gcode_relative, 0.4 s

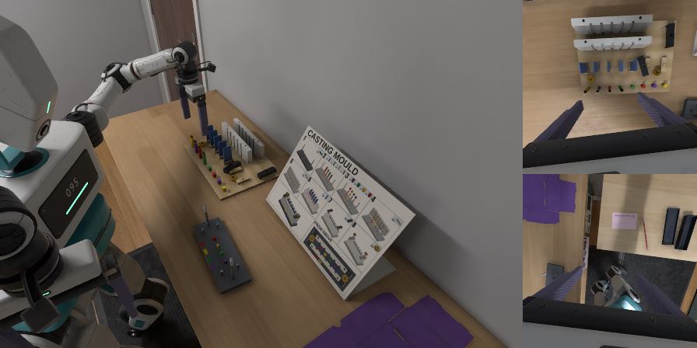R 319 -300 313, 0 0 -100, -82 -57 0, 128. L 302 497 174, 0 0 -100, 64 -77 0, 128. Base. Camera 599 -490 822, -4 74 -67, 100 6 0

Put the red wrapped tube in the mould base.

T2 G91 G1 X0.3 Y-0.1 Z-52.0 A0.0 B0.0 C0.4 S68.9
